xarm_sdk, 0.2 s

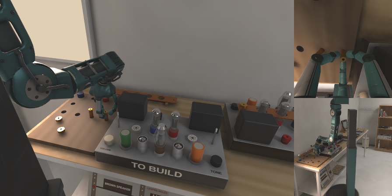R 364 -168 57, 0 0 -100, -80 -61 0, 21, tips 0 -18 153, 17 10 152, -16 9 153. Base. Camera -251 -203 497, 83 -19 -52, -21 -98 2
arm.set_servo_cartesian([364.0, -167.9, 56.6, 180.0, 0.0, -52.7])
arm.set_gripper_position(118)
arm.move_thumb(0.0, -18.1, 152.6)
arm.move_index(16.6, 9.6, 152.2)
arm.move_middle(-16.0, 9.2, 152.8)
base.move(0.0, 0.0, 0.0)

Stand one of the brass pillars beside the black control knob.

arm.set_servo_cartesian([364.1, -168.0, 55.5, 180.0, -0.1, -52.7])
arm.set_gripper_position(70)
arm.move_thumb(0.0, -13.1, 152.5)
arm.move_index(12.6, 7.6, 152.3)
arm.move_middle(-11.0, 6.2, 152.8)
